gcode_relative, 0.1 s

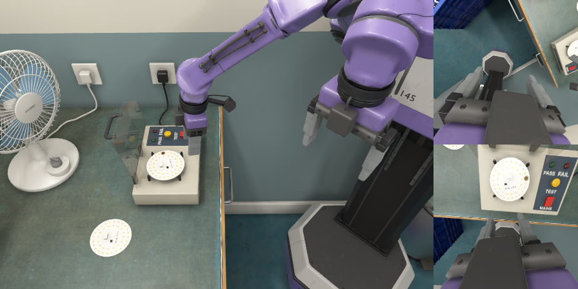R 477 -422 171, 9 -5 -99, -50 -87 0, 50. L 463 -62 407, 0 0 -100, 0 -100 0, 94. Camera 856 55 819, -48 -48 -73, -70 71 -1

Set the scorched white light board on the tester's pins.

M2
